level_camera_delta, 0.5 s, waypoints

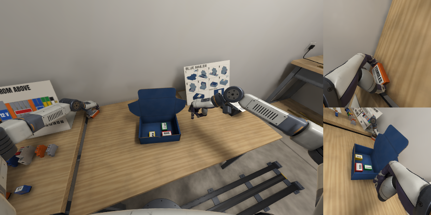R 175 461 386, -19 98 -6, -89 -14 42, 0, tips 21 44 80, 18 47 124, 6 43 74, -10 40 66, -22 39 60. L -508 599 542, -26 96 9, -31 1 -95, 64, tips 15 -5 125, 24 -84 126, 7 -84 125, -10 -40 60, -21 -40 55. Base. Head 0 45. Camera 616, 0 71 71, 100 0 0

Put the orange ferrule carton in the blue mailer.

R500500500t500500500i500500500m500500500r500500500l500500500 L500462500499500500485t501479499i500511500m500511498r500499496l500499497 B500500500
